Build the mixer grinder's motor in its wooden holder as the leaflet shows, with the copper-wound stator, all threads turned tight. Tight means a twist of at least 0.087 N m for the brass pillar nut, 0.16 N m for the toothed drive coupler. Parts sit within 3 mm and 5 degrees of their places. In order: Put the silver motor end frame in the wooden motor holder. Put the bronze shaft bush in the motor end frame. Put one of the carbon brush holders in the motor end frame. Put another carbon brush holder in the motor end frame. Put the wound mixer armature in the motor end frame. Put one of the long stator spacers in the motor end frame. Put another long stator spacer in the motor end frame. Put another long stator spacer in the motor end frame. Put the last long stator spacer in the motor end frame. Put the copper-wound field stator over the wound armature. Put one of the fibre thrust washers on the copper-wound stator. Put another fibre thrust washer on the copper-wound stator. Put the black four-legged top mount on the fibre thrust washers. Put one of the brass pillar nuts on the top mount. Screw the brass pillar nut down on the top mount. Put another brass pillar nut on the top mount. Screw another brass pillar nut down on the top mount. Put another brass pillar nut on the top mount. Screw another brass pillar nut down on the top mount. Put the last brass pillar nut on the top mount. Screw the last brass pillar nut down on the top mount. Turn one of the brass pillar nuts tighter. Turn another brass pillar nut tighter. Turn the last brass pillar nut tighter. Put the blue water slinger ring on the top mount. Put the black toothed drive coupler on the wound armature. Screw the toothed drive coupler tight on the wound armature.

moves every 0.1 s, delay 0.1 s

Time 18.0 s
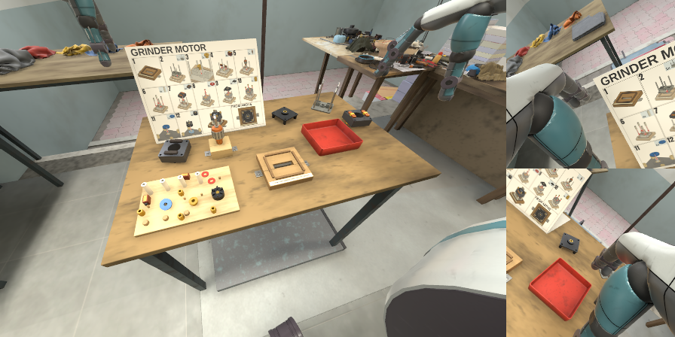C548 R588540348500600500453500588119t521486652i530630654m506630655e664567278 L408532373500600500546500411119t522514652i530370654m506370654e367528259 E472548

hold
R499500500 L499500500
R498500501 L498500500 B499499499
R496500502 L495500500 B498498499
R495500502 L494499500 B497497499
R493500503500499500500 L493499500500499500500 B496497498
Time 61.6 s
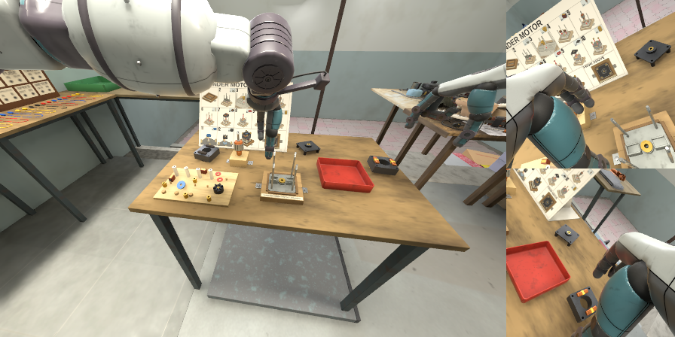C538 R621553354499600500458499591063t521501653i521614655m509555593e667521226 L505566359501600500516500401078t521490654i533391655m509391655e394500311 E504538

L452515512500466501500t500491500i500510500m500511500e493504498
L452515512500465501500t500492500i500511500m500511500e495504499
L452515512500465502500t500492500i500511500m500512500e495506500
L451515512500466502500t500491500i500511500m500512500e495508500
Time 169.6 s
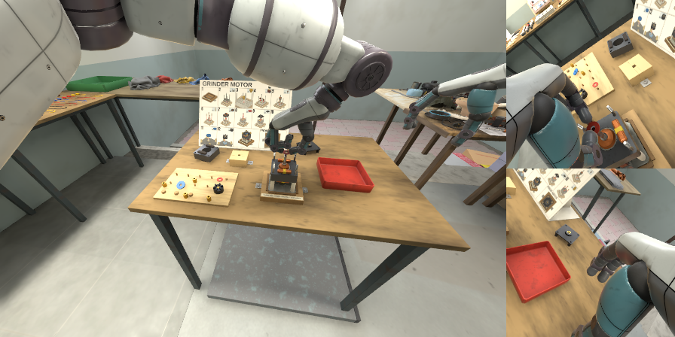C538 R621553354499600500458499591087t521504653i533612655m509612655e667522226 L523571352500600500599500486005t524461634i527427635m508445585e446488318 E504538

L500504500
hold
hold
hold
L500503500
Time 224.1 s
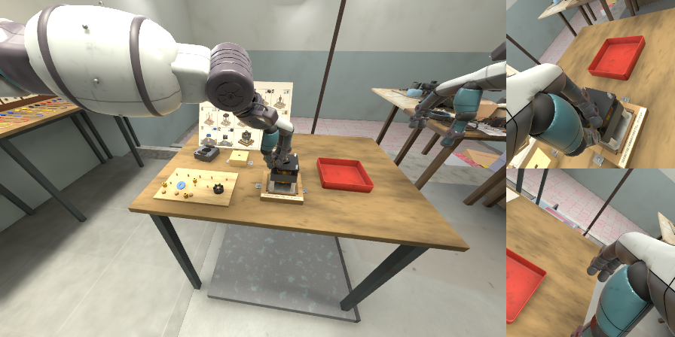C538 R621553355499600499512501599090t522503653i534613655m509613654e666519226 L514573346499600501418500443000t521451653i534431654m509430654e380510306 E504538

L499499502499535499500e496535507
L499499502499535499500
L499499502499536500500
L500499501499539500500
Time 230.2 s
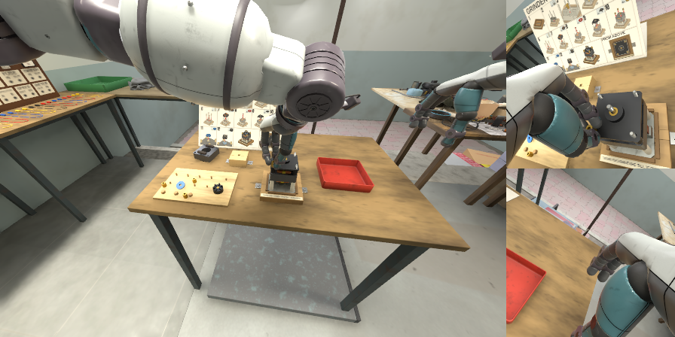C538 R621553354499600499512501599090t522503653i534613655m509613654e666519226 L515572346499600500523501403003t522452653i533431655m509427654e405495314 E504538

L497500500500551499500t500493498i499504498m499504499e442522483
L497500501500547499500
L497499501499543498500t500493497i499504498e458524486
L497499502499540498500t500493498
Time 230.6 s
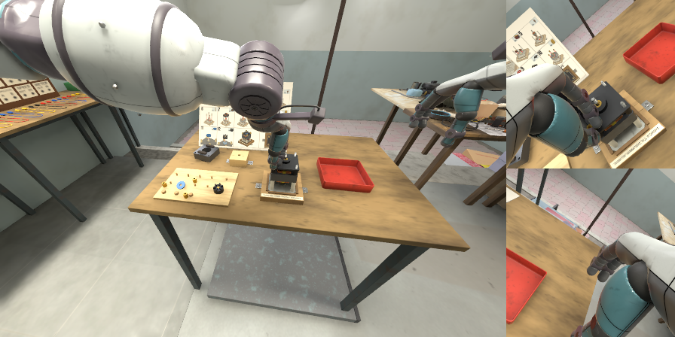C538 R621553354499600499512501599090t522503653i534613655m509613654e666519226 L514572346498600501453500412000t522451653i534431654m508429654e386504308 E504538

L498499502499537498500
L498499502499536498500e484520496
L499499503499535499500
L499499503499534499500e495536507
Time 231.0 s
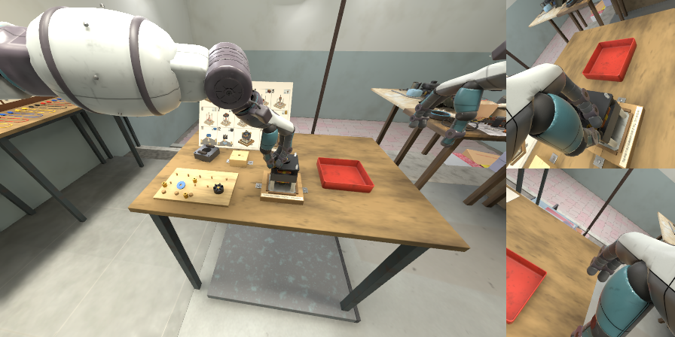C538 R621553354499600499512501599090t522503653i534613655m509613654e666519226 L514572346499600501414499449000t522450653i534432654m508429654e380512306 E504538

L499500503499535499500
L499500503499537499500
L501500502499539500500
L501500503499541500500
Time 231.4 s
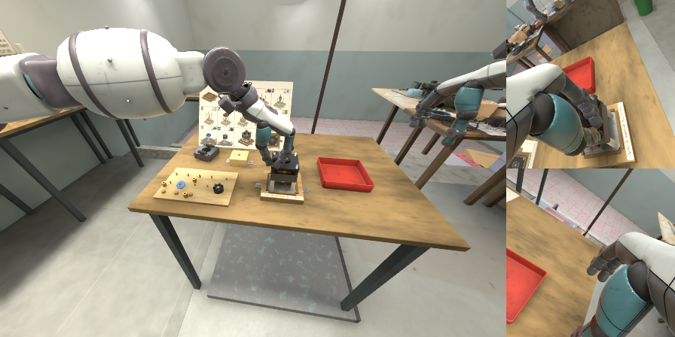C538 R621553354500600499512501599090t522503653i534613655m509613654e666519226 L514572346500600501400500499000t522450653i534431654m508429654e383526312 E504538

L501500503499545500500e535521522
L501500502499550501500
L502500502499554501500e553509525
L503500502499556502500
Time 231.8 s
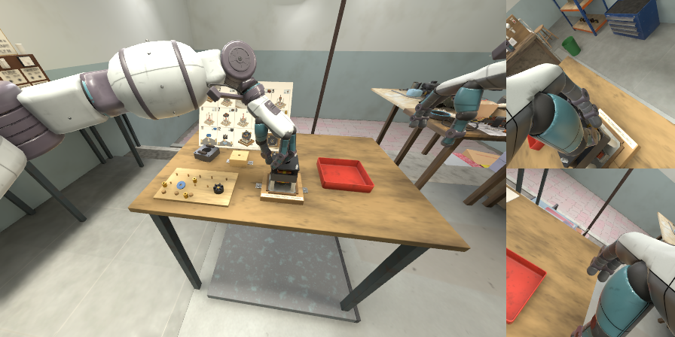C538 R621553355500600499512501599090t522503653i534613655m509613654e666519226 L514572347501600502422499563000t521450653i534432654m508429654e399535321 E504538

L503500501499557502500e561495521
L504500500499558502500e561489517
L504499500500557502500e555474511
L503499499500555502500t501493498i499503500e547463505
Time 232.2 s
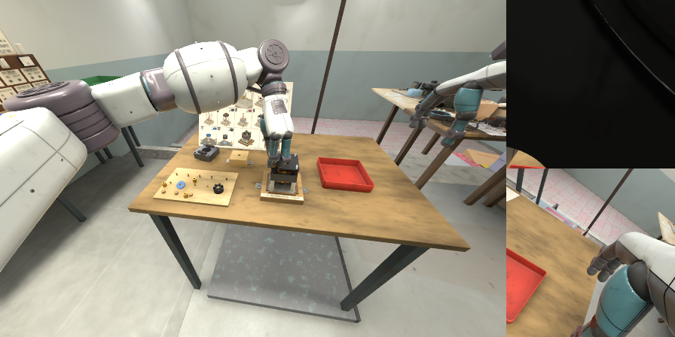C538 R621553354500600499512501599090t522503653i534613655m509613654e666519226 L515572348501600500494500600000t521450653i534432654m508429654e421530327 E504538

L502499498500539502500t501495498i499502500e531469501
L501499499500517502500t500502499i499497500m501498500
Lt500508500i500494500m501495501
Lt499509501i500493500m501494501
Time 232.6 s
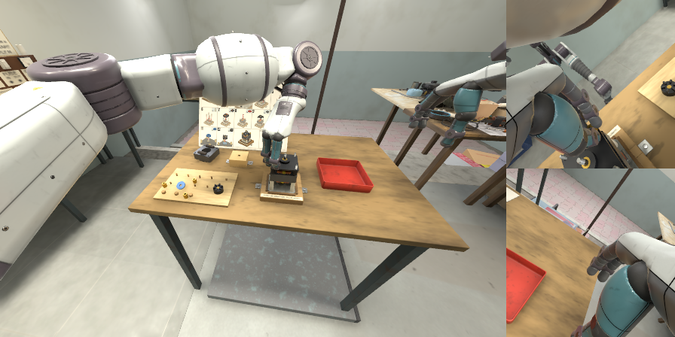C538 R621554355499600499512501599090t522503653i534613655m509613654e666519226 L515573348501600500537500593002t522452652i533430654m509429654e429523328 E504538

Lt500508501i500494501m500495501
Lt500504500i500497500
Lt500501500m500499500
Lm500501500
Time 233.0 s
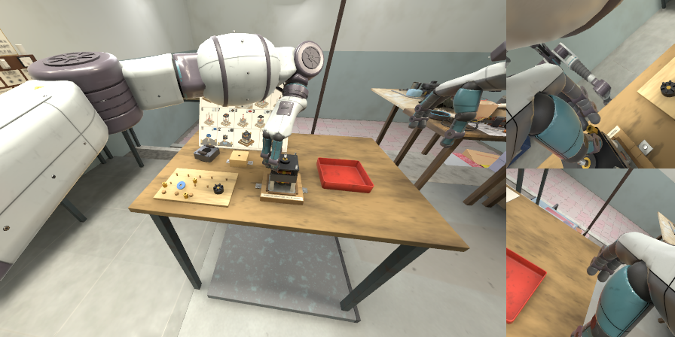C538 R621554355499600499512501599090t522503653i534613655m509613654e666519226 L515572348500600500537500593017t521460653i534424654m509423655e429523328 E504538

L500500500
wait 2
L500500500500484500500e490484496
L499500500501461500500e472480492
L497499500501447500500
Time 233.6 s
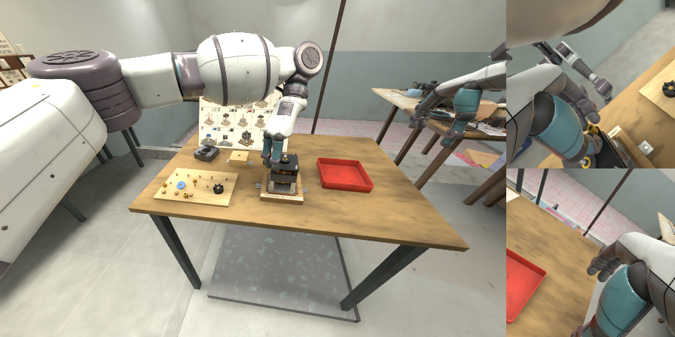C538 R621553354499600499512501599090t522503653i534613655m509613654e666519226 L515572348499600501522500598016t521460653i534424654m509424655e424518326 E504538

L496499499500443499500
Re500500499 L496500498499442498500e441502484
L498498499500442498500e440493478
Re500502501 L498498498500443498500e443486474
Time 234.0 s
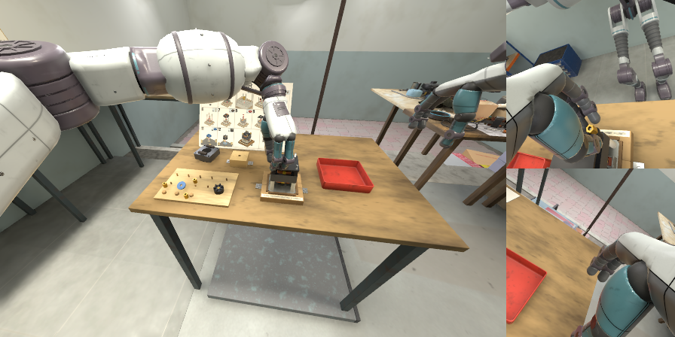C538 R621554355499600499512501599090t522503653i534613655m509613654e666518226 L514573347498600501443498582016t521460653i534424654m509424655e403517320 E504538

L499498497500444497500e449479471
L499499498500449497500
L499498498501455497500e469468472
L500499498501459498500
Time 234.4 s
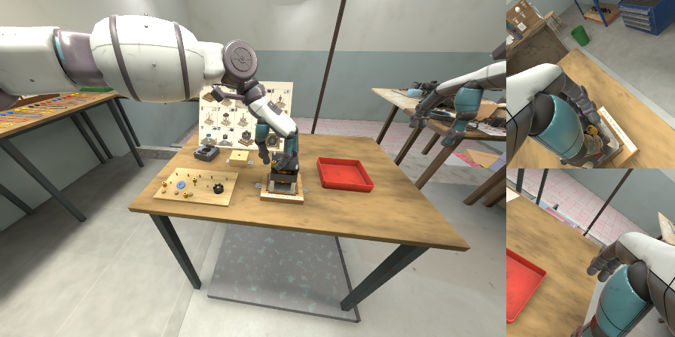C538 R621553354499600499512501599090t522503653i534613655m509613654e666519226 L514572347498600500402498520016t521460653i534424654m509424655e387505309 E504538

L500498498501464498500e492457476
L500499498501469498500
L500499498501473499500e508455480
L500500500500474499500m500499500
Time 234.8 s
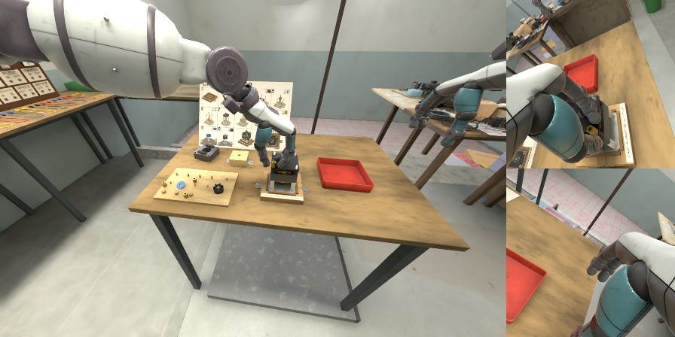C538 R621553354499600499512501599090t522503653i534613655m509613654e666519227 L514572346499600500405499470015t521460653i534424654m509425654e386487300 E504538

L501500500500473500500e516462485
L501500499501473500500e511477491
L501500499501473500500e508492499
L500500500501473500500e504503505
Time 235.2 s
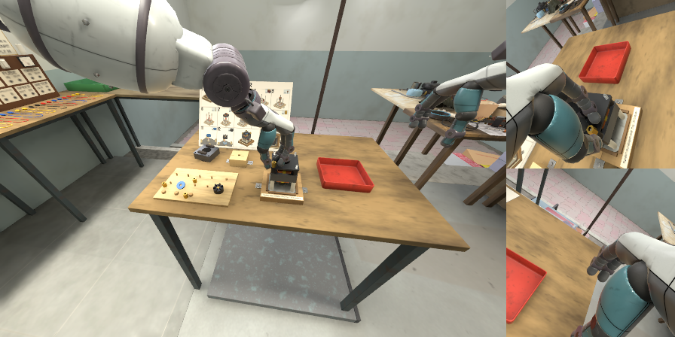C538 R621553355499600499512501599090t522503653i534613655m509613654e666519226 L514572346500600500423500436016t521460653i534424654m509424654e391478296 E504538

L501500500500471501500e506512512
L501500500500464501500e512522521
L502501500501457501500e519527528
L502501500501451501500e536513527
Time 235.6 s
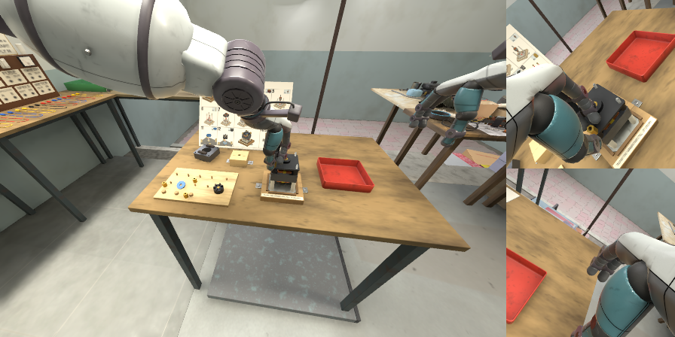C538 R621553354500600499512501599090t522503653i534613655m509613654e666519226 L514572346500600499462500408016t521460653i534424654m509424654e395485304 E504538

L502501500500446501500t500499500m500501500
L503499500500444502500t500496500i500503500m500504500e559503525
L503500499500445503500t500495500i500504500m500505500e555523530
L502501500500459503500t500495500m500505500
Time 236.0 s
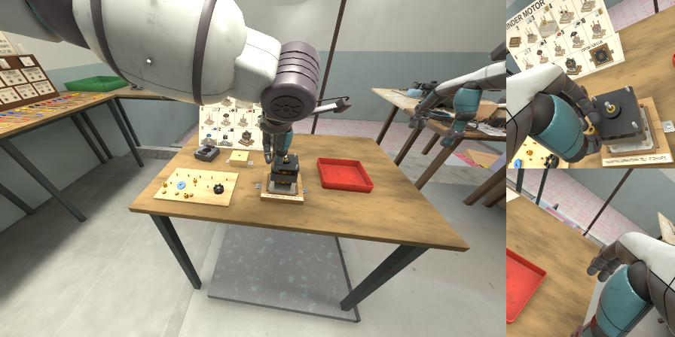C538 R621553355499600499512501599090t522503653i534613655m509613654e666519227 L515572347502600500538499407012t521458653i534425654m509426655e415490315 E504538

L501502500500481503500t500495500i500504500m500501500
Lt500496500i500504500m500499500
L500499497499500501500t500501500i500504500
Li500504500
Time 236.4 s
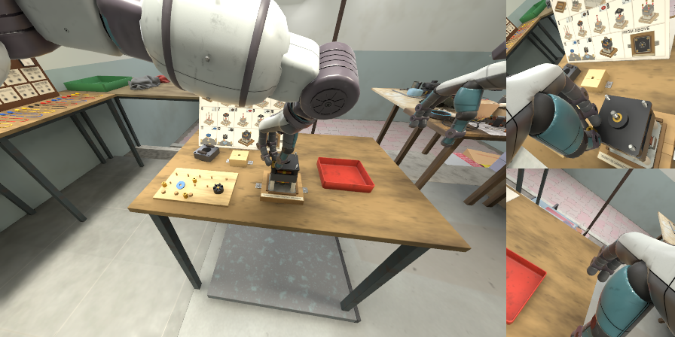C538 R621553354499600499512501599090t522503653i534613655m509613654e666519226 L515572346500600501561501421005t522454654i534430654m509427655e421491317 E504538

Lt500498499i499500500m500502499
L500501500500515500500t500493499i499502499m500504499
L499501499500537500500t501490497i499503498m500505498e462507493
L497500498500551500500
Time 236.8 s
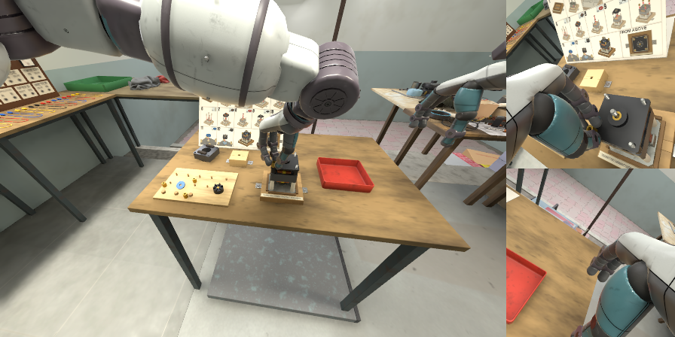C538 R621553354499600499512501599090t522503653i534613655m509613654e666519226 L515572346499600500548500412003t521453653i533431654m509428655e413492315 E504538

L497500499500555499500t501492497e438518485
L497500500500553499500m499505498
L497499500500548499500i499503499e446522483
L497499501500545498500
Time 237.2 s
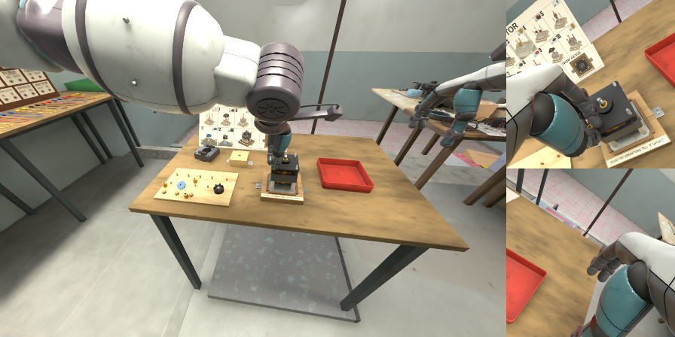C538 R621553355499600499512501599090t522503653i534613655m509613654e666519226 L515573346498600500474500404001t522451652i534431654m509429654e392500310 E504538

L498499501499541498500
L498499502499538498500e475521492
L498499502499536498500
L499499502499535499500
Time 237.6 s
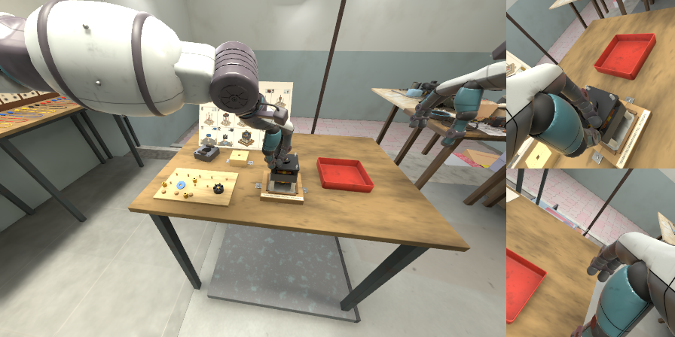C538 R621553354499600499512501599090t522503653i534613655m509613654e666519226 L514573346498600501424499435000t522451652i533431654m508430654e381509306 E504538

L499499502499534499500e493532505
L499499502499534499500e500539510
L499500502499536499500t499493498i499504499m500502499
L500500502499538500500
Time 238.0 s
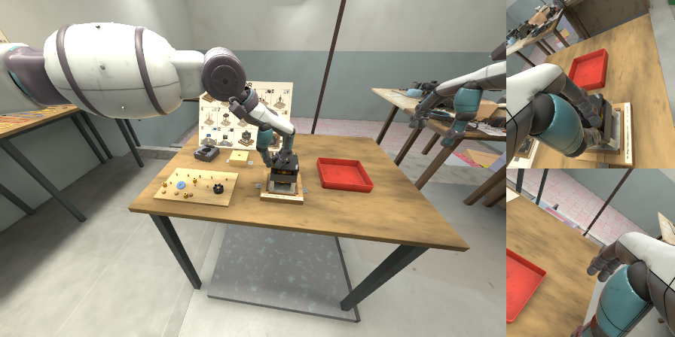C538 R621553355499600499512501599090t522503653i534613655m509613654e666519226 L514573346499600501402500480000t522451652i533430654m508430654e380523309 E504538

L500499502499540500500e523525518
L501500502498544501500
L501500502498548501500e541518524
L502500502499552501500
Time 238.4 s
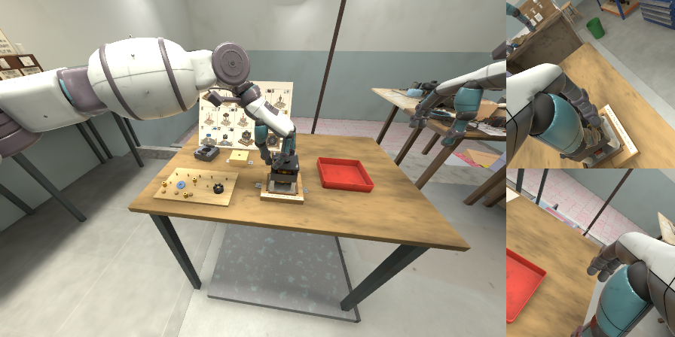C538 R621553354500600499512501599090t522503653i534613655m509613654e666519226 L514572347500600501408499540000t522451652i533431654m508430654e391532317 E504538

L502500502499555501500e556506524
L503500501499557502500e561495522
L503499501499558502500e560491518
L504500500500557502500e558483514
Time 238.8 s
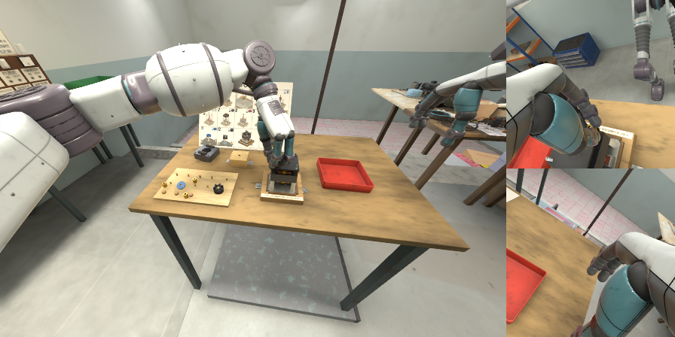C538 R621553355500600499512501599090t522503653i534613655m509613654e666519226 L514573348501600501455500589000t521450652i533431654m508429654e408534324 E504538

L504500499500556502500e552468508
L503499499500547503500t500496499i500502499m500502500e539464502
L502499499500526503500t500499500i500501500m500501500
Lt499500500i500499500m500499500
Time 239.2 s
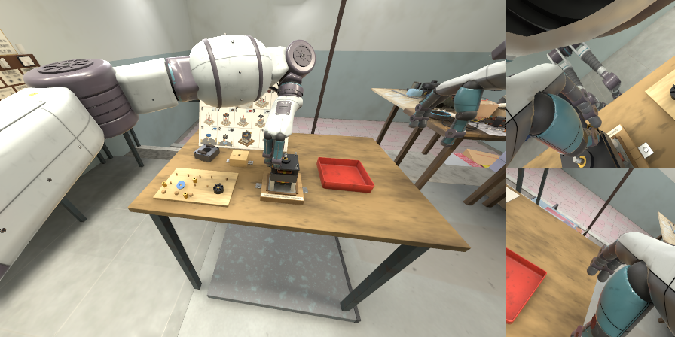C538 R621553354499600499512501599090t522503653i534613655m509613654e666519227 L515572348501600500535500594000t522451653i533431654m508430654e429523328 E504538

L500500499500501501500t499500500m500498500
Lt499501500i499499500m500498500
Li500499500m500498500
Lt500504499i500495500m500495500
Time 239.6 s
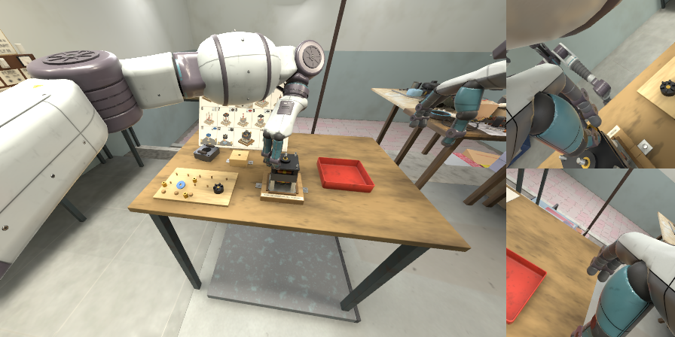C538 R621553354499600499512501599090t522503653i534613655m509613654e666519226 L515572348500600500538500593003t522453653i533429654m508429654e430522328 E504538

Lt500504499i500495500m500495500
Lt500504499m500497500
Lt500503500i500499500
Lt500503501
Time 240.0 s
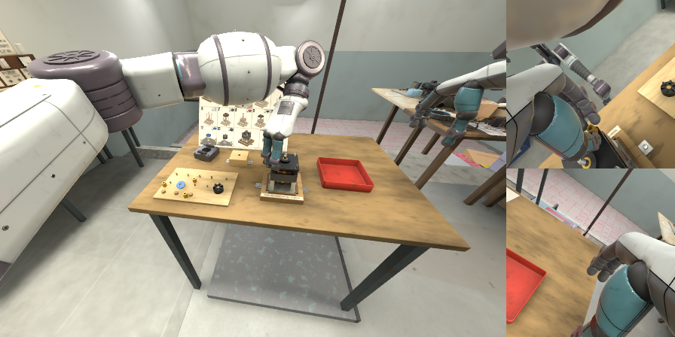C538 R621553354499600499512501599090t522503653i534613655m509613654e666519226 L515572348500600500538500593013t521457652i533424655m508424654e429522328 E504538

hold
hold
L499500500500477500500e485483495
L498500500501454500500e465481491
L496498500501443500500
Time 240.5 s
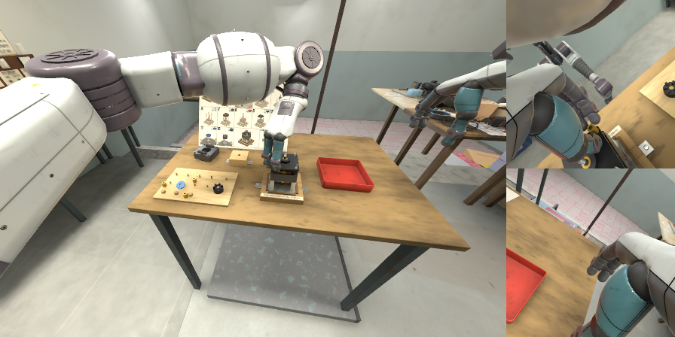C538 R621553354499600499512501599090t522503653i534613655m509613654e666519226 L515572348499600501517500599015t521460653i533424654m508424654e423518326 E504538

L496500499500442499500
L497499500499442498500e441500482
L497499499500443497500e439492476
L498497498500444497500e443483472
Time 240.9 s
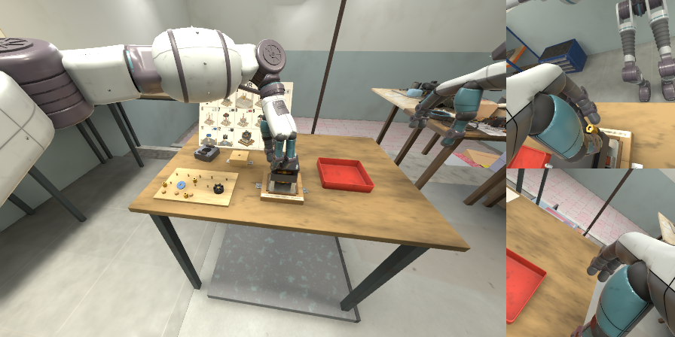C538 R621554355499600499512501599090t522503653i534613655m509613654e666519226 L514573348497600501438498579015t521459653i533424654m508424654e401517319 E504538

L498499497500445498500
L500497498500450498500e462473472
L500500497501456497500e473467473
L500499498501463497500
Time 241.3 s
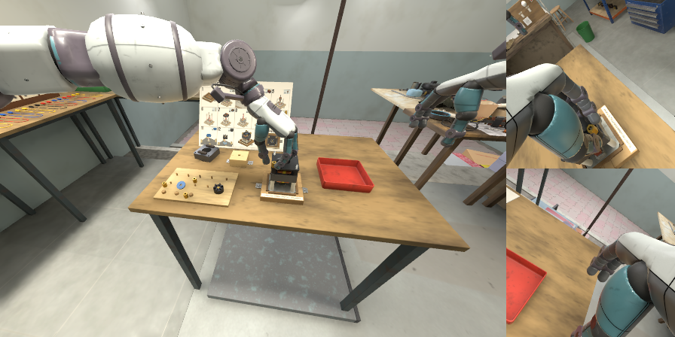C538 R621553355499600499512501599090t522503653i534613655m509613654e666519226 L514572347498600500401498515015t521459653i533424654m508424654e386504308 E504538

L500499498501477498500
L500499499
hold
Lt500498500i500501500
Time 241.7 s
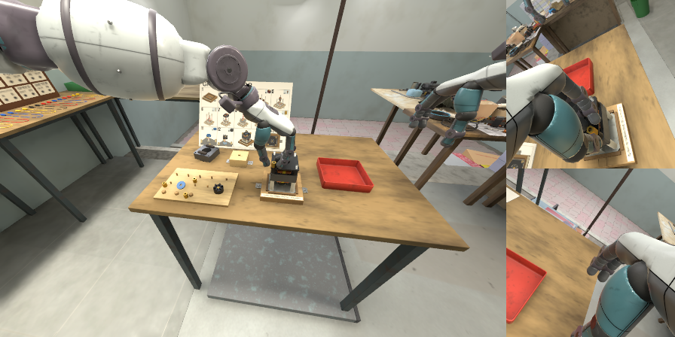C538 R621553355499600499512501599090t522503653i534613655m509613654e666519227 L514572347499600500401499487015t521459653i533424654m508424654e384499304 E504538

Lt500495500i500504500m501504500
L500500500500499500500i500504500
Lt500496500i500505500e499504501
Lt500496500i500505500m500504500
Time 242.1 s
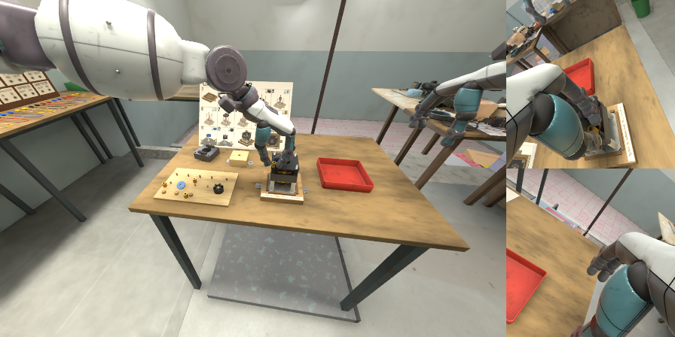C538 R621553355499600499512501599090t522503653i534613655m509613654e666519226 L514572347500600500401500486007t521455653i533428655m509427654e384499304 E504538

Lt500496500i500505500m500499500
L500500500t500498500i500501500
Lt500498499i500502499m500501500
Lt500494497i499503498m499503499
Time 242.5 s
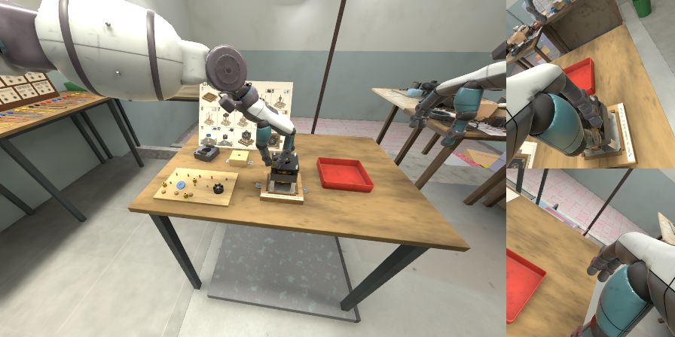C538 R621553354499600499512501599090t522503653i534613655m509613654e666519226 L514572347500600500401500486004t522453654i534430655m509427654e384499304 E504538

Lt500497499i499502499m500502500
Lt500496499i499503499m500502499
Lt500495499
L499500500t501494498i500504499m500502499e497506501
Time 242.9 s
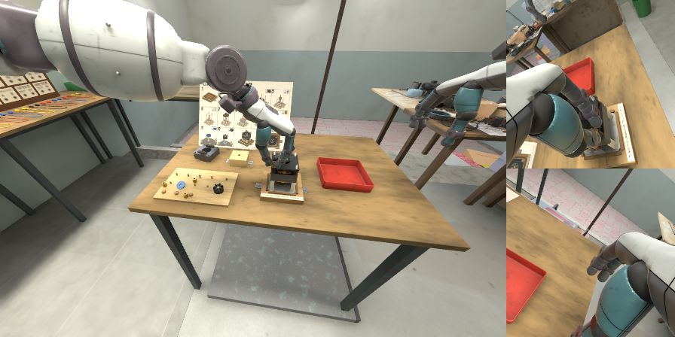C538 R621553354499600499512501599090t522503653i534613655m509613654e666519226 L514572347500600500401500486002t521453653i533431655m509429654e384499304 E504538

Le497509502
hold
Lm500503499
L500499500500503500500i498505499
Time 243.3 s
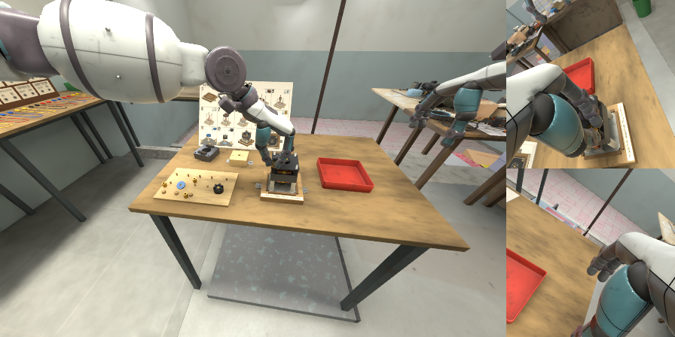C538 R621553354499600499512501599090t522503653i534613655m509613654e666519226 L514572347500600500401500486001t522452652i534431655m509429654e383502305 E504538

L500500500500516500500
L500500501500529500500t500494498e509531517
L499501502499538500500t500495499m500502500e518531521
L500501502499545501500i499505498
